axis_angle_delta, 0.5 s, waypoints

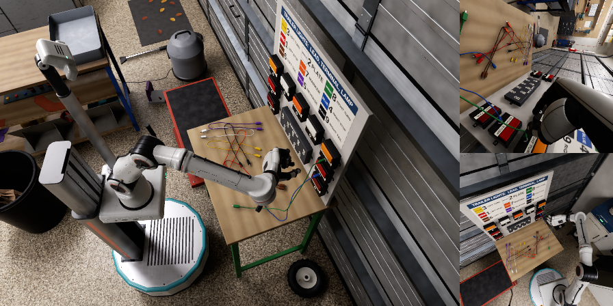R 781 -48 372, 82 24 -51, -39 90 -19, 8, tips 21 45 176, 23 88 178, 9 61 104, -14 58 91, -30 56 82. Base. Camera 557 -707 1564, -2 53 -85, 100 -5 -5

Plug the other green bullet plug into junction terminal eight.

position: -5.5 -1.1 -1.5; rotation: -0.66 -0.14 0.74 22.1; gripper: 0.8; thumb: 0.0 0.0 0.0; index: 0.0 0.0 0.0; middle: 0.0 0.1 0.1; ring: 0.0 -0.1 0.2; little: 0.0 0.0 0.3
base: 0.0 0.0 0.0
